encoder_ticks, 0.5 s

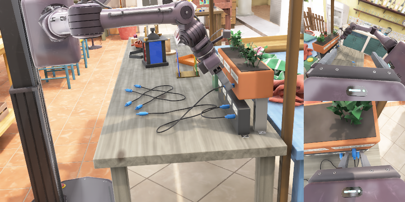R joints 115 73 -117 88 -58 -7 -65, 598 -484 963, 52 -11 -85, -21 -98 0, 34. L joints 69 62 -39 110 -49 49 -91, 448 78 1236, -6 -98 -19, -98 2 18, 110. Torso joints 681. Base. Camera 155 -1510 1342, 17 92 -36, 98 -21 -8
3361,2882,713,3053,1385,1970,1314,34,2833,2750,1602,3299,1487,2604,1016,110,681,0,0,2048

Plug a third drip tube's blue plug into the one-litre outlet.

3402,2913,741,3134,1293,1930,1392,34,2834,2750,1601,3297,1487,2604,1015,110,681,0,0,2048
